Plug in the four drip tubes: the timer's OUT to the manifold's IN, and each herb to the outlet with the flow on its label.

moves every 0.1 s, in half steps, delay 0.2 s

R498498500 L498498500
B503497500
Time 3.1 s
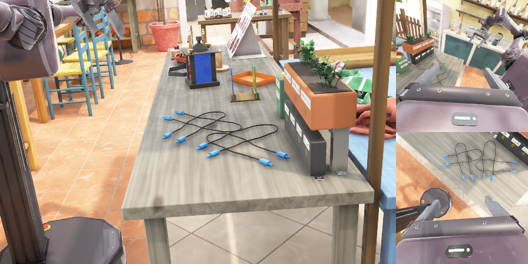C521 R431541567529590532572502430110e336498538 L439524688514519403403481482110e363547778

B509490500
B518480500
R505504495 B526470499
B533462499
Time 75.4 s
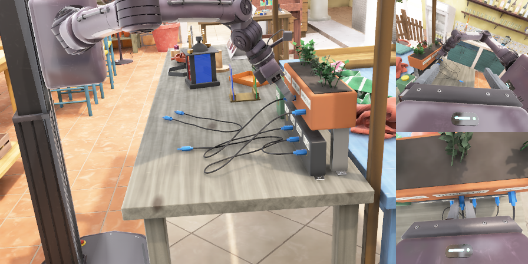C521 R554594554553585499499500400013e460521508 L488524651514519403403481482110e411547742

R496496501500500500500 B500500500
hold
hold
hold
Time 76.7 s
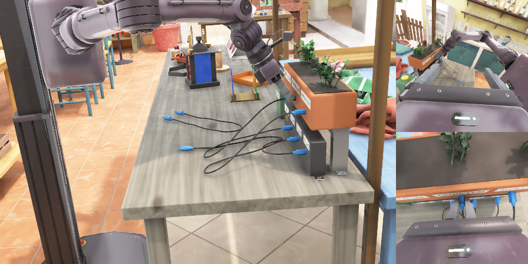C521 R554594554553585499499500400027e460521508 L488524651514519403403481482110e411547742

R485486503500498500500
R466466506
R453460512500492500500
R448470519499478504500
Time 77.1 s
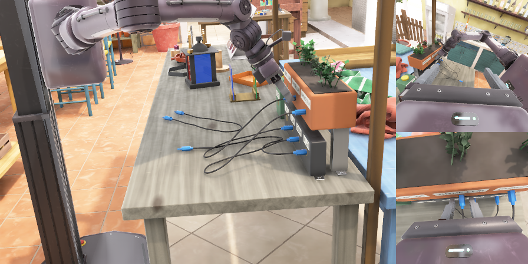C521 R552592554553585500500500400034e458521506 L488524651514519403403481482110e411547742

R450484528499468508500
R454496532499466508500
R455506537499466508500
R457510539499464506500
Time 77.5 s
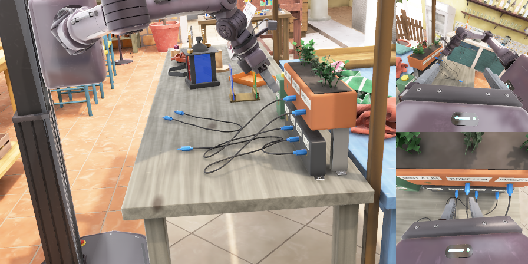C521 R541586559550586508517499402034e453521502 L487524651514519403403481482110e411547742

R456514541499464506500
R456514541499464506500
R456514541497464506500
R456516541497466506500e507490507
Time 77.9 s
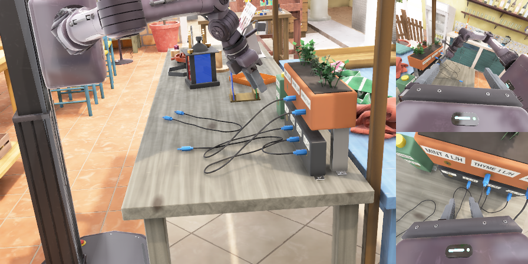C521 R532589568542589520543500410034e452523501 L488524651514519403403481482110e411547742

R456516541497466506500
R456514541497464504500
R457514539497464504500
R459514539498464502500
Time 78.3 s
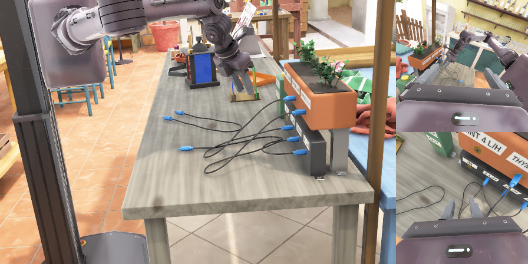C521 R523593577532591527566500425034e453521502 L488524652514519403403481482110e411547742

R458516541500464502500
R456516541500464502500
R459514539500464500500
R459514539500464500500
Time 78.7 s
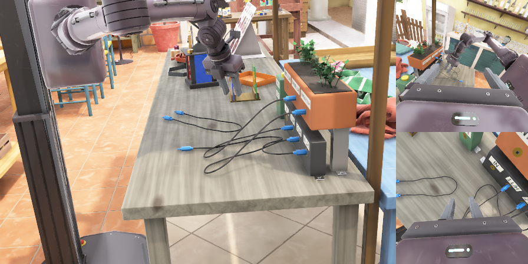C521 R515596585523592533582500443034e454522503 L488524651514519403403481482110e411547742

R457514539500464500500
R456514541500464500500
R456516541502464500500
R456516541504464501500e521492522
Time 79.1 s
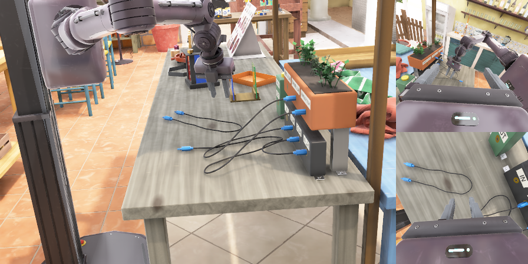C521 R505600595512592538596500471034e459521507 L488524651514519403403481482110e411547742

R459514539504464499500
R459514539504464499500
R457516539504464501500
R459514539504464501500
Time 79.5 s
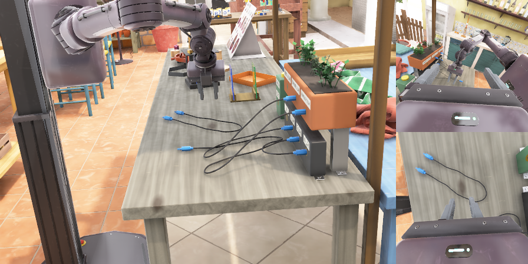C521 R496604604501591542600500498034e463520511 L488524652514519403403481482110e411547742

R459514539506466501500
R457516539506466501500
R457516539508464503500
R459514539508464503500
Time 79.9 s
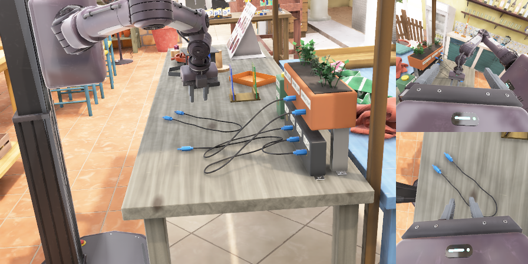C521 R487608613489589543597500525034e468521517 L488524652514519403403481482110e411547742

R459514539508464503500
R457514539508466503500
R457516539508466503500
R459518537507466505500e526504557
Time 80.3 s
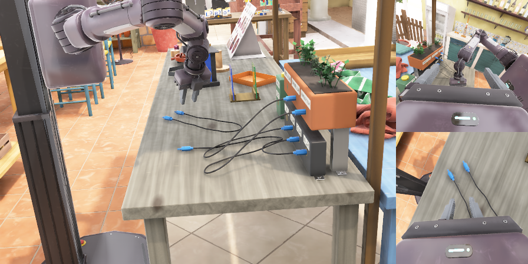C521 R479611621476587543588500548034e473522524 L488524652514519403403481482110e411547742

R464520534505468505500
R467520529505470505500
R472522523505476505500
R476526518504484503500
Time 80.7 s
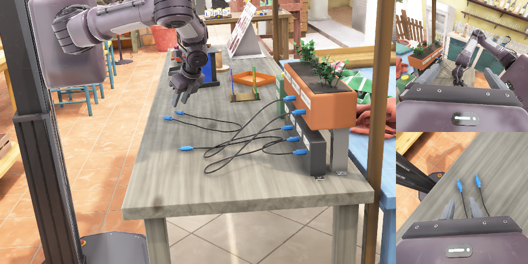C521 R469616630461584538570500571034e479524538 L488524652514519403403481482110e411547742

R484520509502492500500
hold
hold
hold
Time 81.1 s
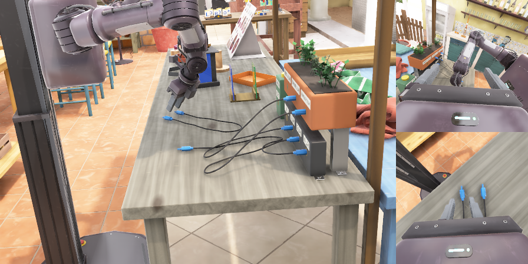C521 R465620634455582536562500578034e481526543 L488524652514519403403481482110e411547742

hold
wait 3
R501500496
hold
hold
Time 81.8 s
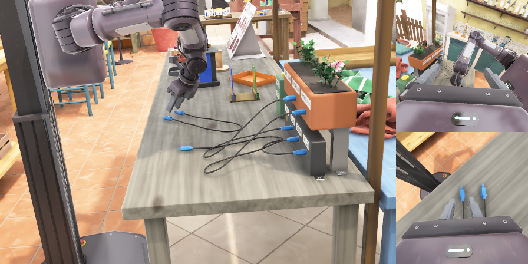C521 R465620634456582536563500578034e481526543 L488524652514519403403481482110e411547742

R498500500
R493510503
R487520506
R484526509
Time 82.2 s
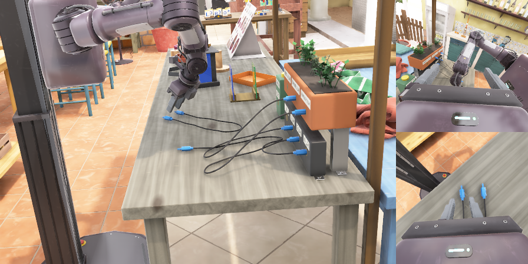C521 R465621634456582536563500578034e482527543 L488524652514519403403481482110e411547742

R484528511
R484526509500498500500
R486524508
R491518506
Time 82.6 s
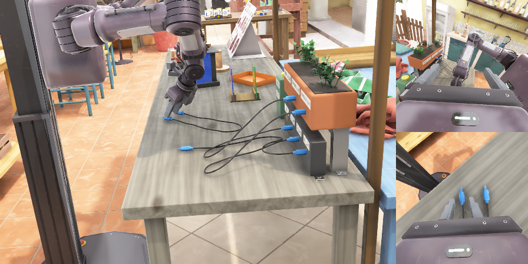C521 R462627637455582535562500578034e483531547 L488524652514519403403481482110e411547742

R491512503
R494506499
hold
hold
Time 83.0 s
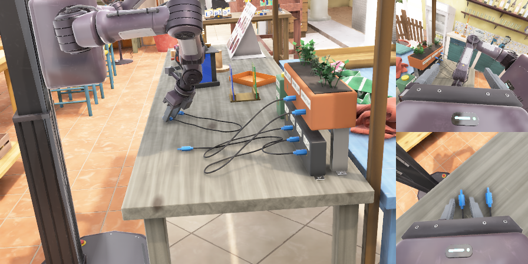C521 R460630638455582535562500579034e483533549 L488524652514519403403481482110e411547742

hold
hold
R498500500500500500466
hold
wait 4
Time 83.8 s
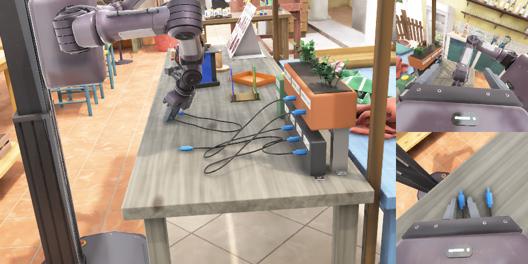C521 R460631638455582535562500579014e483533549 L488524652514519403403481482110e411547742

hold
hold
R501478496500506500500
R503458496498512498500
R511454498497522495500
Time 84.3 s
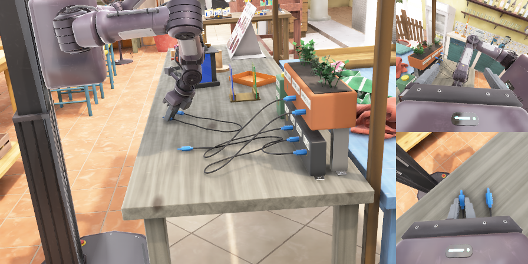C521 R460630638455582535562500578013e483532547 L488524652514519403403481482110e411547742

R519462497495530495500
R528470493495534495500
R536476494495536495500
R540484493495536495500
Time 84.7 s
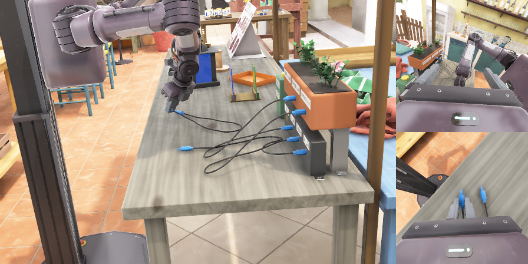C521 R463622638463584540574500568013e482529542 L487524652514519403403481482110e411547742

R542490491494536497500
R542494491494538497500
R544496493492538497500e498494498
R542498493492536497500e500494500
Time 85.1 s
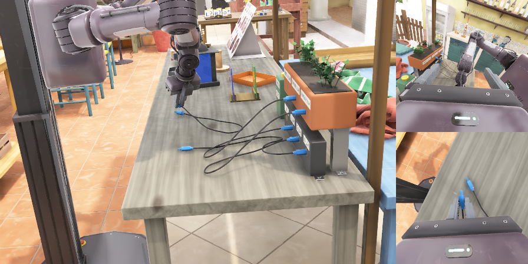C521 R472618636478587544589500545013e480528537 L488524652514519403403481482110e411547742

R544498492494536497500e499498496
R544500492496538499500e500502500
R544498493496538499500
R542500491496538499500
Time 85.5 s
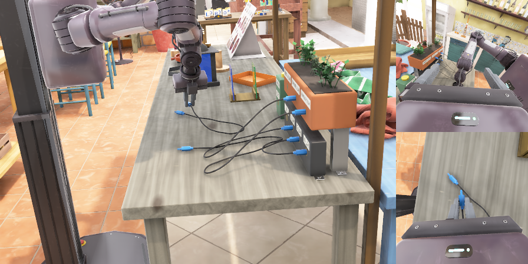C521 R483618635494590544599500514013e479527535 L488524652514519403403481482110e411547742

R542500491496536499500
R544498492498536500500
R544498493498538500500
R542498491500538498500
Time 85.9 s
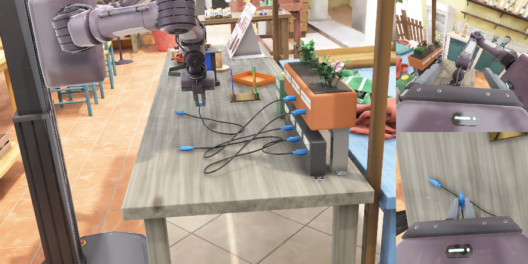C521 R492618634505591542599500489013e479527535 L488524652514519403403481482110e411547742

R544498493500538498500
R544498492500538500500
R542500493502536498500
R542498493502536498500
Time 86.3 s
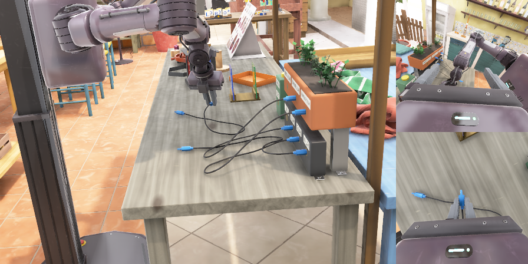C521 R503618632518591538590500457013e480529537 L488524652514519403403481482110e411547742

R542498491502538498500
R544498492503538496500e505502517
R544500492503538494500e506502521
R542498491503536494500e506504521
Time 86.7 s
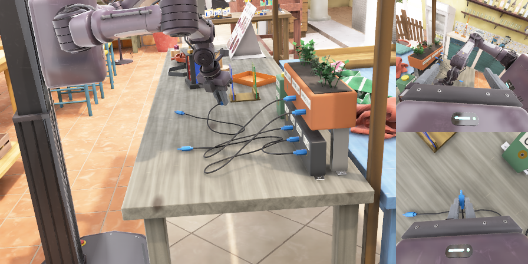C521 R513618631529590533575500433013e481530539 L488524652514519403403481482110e411547742

R542498491503536494500
R542498493503536494500
R544498493503538494500
R544500493503538492500
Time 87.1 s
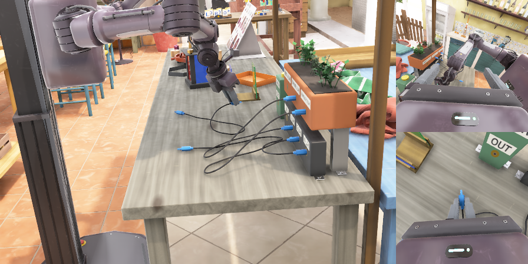C521 R523618629540588525553499415013e482531544 L488524652514519403403481482110e411547742

R544500493503536492500
R542500493503536492500
R541502495501536492500
R539502497501534492500
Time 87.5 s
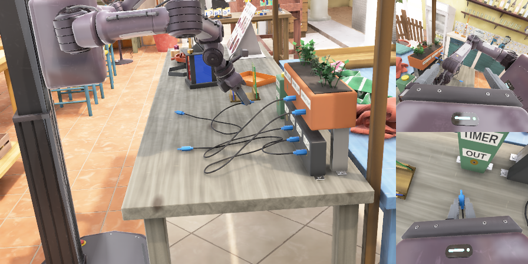C521 R532618628549586515530500405013e483533549 L488524652514519403403481482110e411547742

R535502496501528492500
R533502496501520494500
R533502498501512496500
R519502497
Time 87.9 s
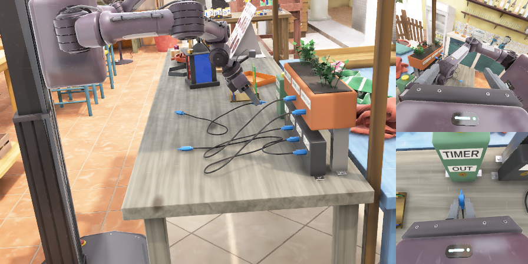C521 R542619628557582502503500400013e484536559 L488524652514519403403481482110e411547742

R505500497500502500500
hold
hold
hold
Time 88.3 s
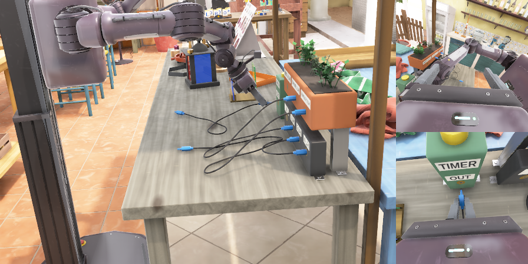C521 R546620628557582500499500400013e485537561 L488524652514519403403481482110e411547742

R509498497500498500500
R519498495
R519498495
R517498497
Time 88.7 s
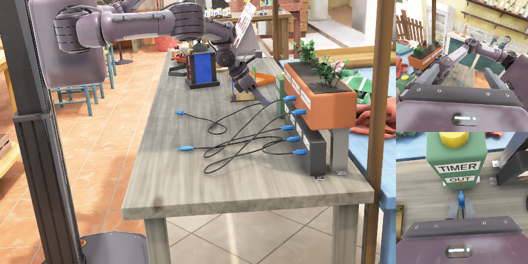C521 R548620627557582500500500400013e485537561 L488524652514519403403481482110e411547742

R514498498
R514498498
R518498499
R525494496
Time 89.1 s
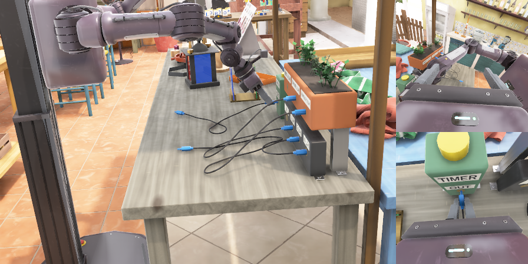C521 R551620627557582500500500400013e485537562 L488524652514519403403481482110e411547742

R531494497
R537492496
R535492496
hold
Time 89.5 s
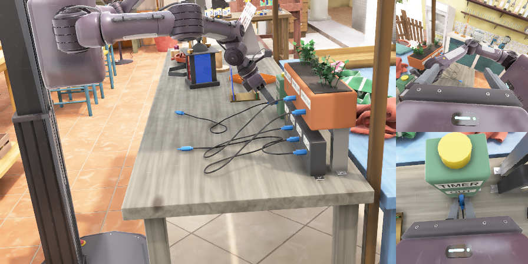C521 R554620627555584500501499400013e484537565 L487524652514519403403482482110e411547742

hold
hold
R509494495
R494498497e501492492
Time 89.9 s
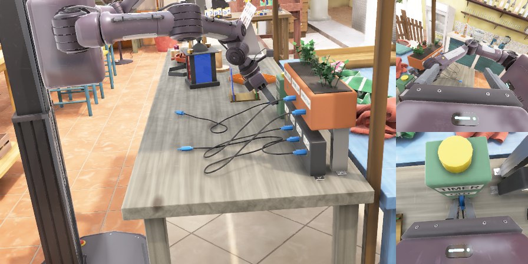C521 R554620627554584500500499400013e484538565 L487524652514519403403482482110e411547742

R490498496
hold
hold
hold
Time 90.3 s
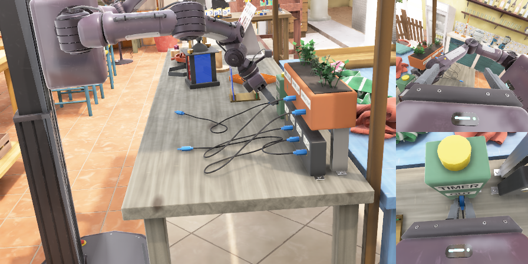C521 R554620627557582500500500400013e485536563 L488524652514519403403481482110e411548742

R496496497500500500500 B500500500
hold
hold
hold
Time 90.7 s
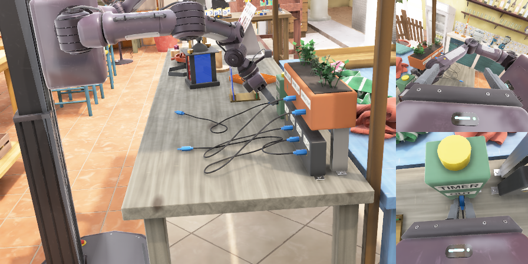C521 R554620627557582500500500400013e485536563 L488524652514519403403481482110e411548742

R498498498
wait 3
R496498497500500500521
hold
hold
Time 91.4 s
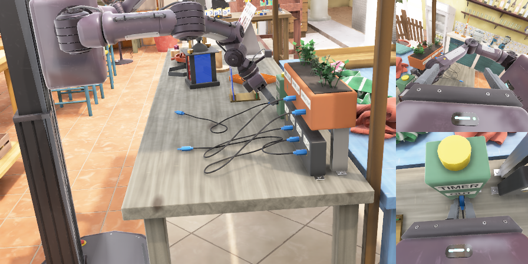C521 R554620627557582500500500400013e485536564 L488524652514519403403481482110e411548742

hold
hold
hold
hold
R486486498
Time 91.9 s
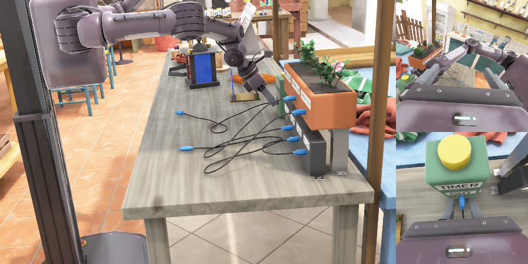C521 R554620627557582500500500400034e485536563 L488524652514519403403481482110e411548742

R464466500
R453458500500490502500
R457468503499476506500
R463480502499468508500
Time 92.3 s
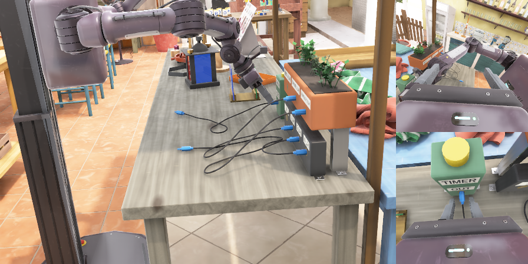C521 R548614628557582502503500400034e485533560 L488524652514519403403481482110e411548742

R463488504499464508500
R462492506499464508500
R460494507499464508500
R458494507499464508500
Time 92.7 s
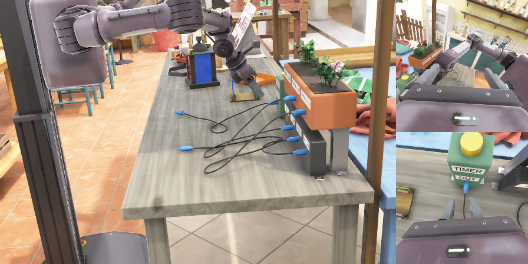C521 R540611629550585515529499404034e484530551 L488524652514519403403481482110e411548742

R458496507497464506500
R460500509497462506500
R460502507497462506500
R460502507497464506500
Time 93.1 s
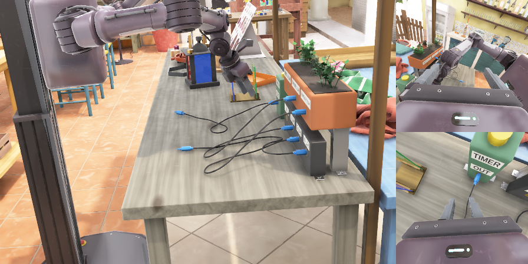C521 R531611631540588525555499416034e482528545 L488524652514519403403481482110e411548742

R460502507497464504500e497490493
R460502509497464504500
R460502507498464502500
R460502507498462502500
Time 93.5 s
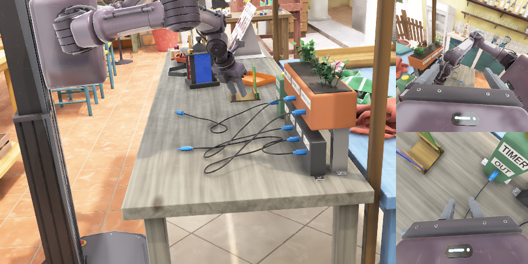C521 R523612633529590533576499435034e481526542 L488524652514519403403481482110e411548742

R460502507500462502500
R460502507500464502500
R460502507500464500500
R460502509500462500500
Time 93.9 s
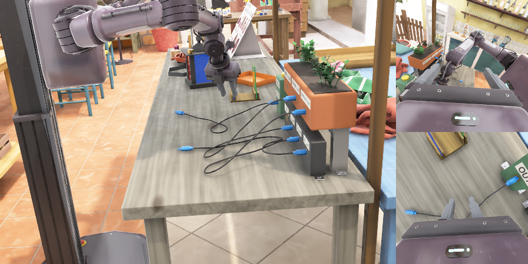C521 R514612635518591539591500459034e481526540 L488524652514519403403481482110e411548742

R460502509500462500500
R460500509502464500500
R460502507504464501500
R460502507504462501500
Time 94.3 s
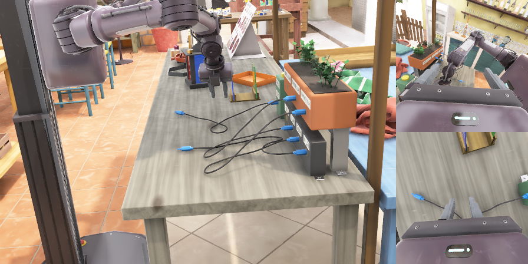C521 R507613638508591542599499483034e481526540 L488524652514519403403481482110e411548742

R460502507504462501500
R460502509504464501500
R458502509506464501500
R458502509506464501500
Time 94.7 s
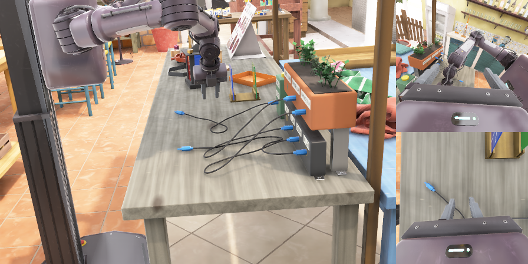C521 R497614640493589545599500515034e481526541 L488524652514519403403481482110e411548742

R460502507506464501500
R460502507506464503500e504496521
R460504507508464503500e504496523
R462504510508464503500
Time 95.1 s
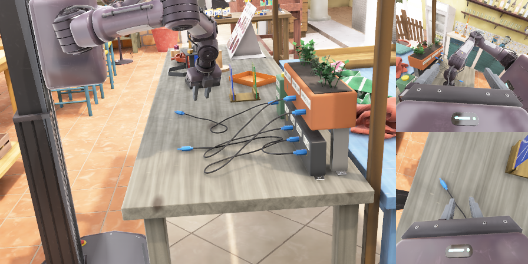C521 R490614642482587545592500538034e481526542 L488524652514519403403481482110e411548742

R462506510505464505500
R464508508505466505500
R468510509505468505500
R474516508505474505500
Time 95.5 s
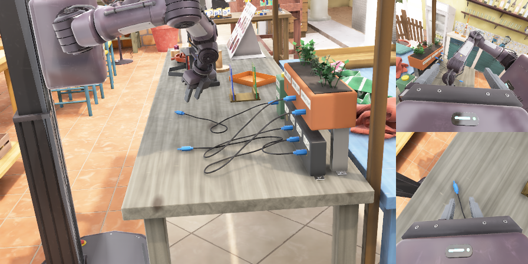C521 R481616644466584542578500562034e482525547 L488524652514519403403481482110e411547742

R479522506504482503500
R485516503502490500500
hold
R498500500
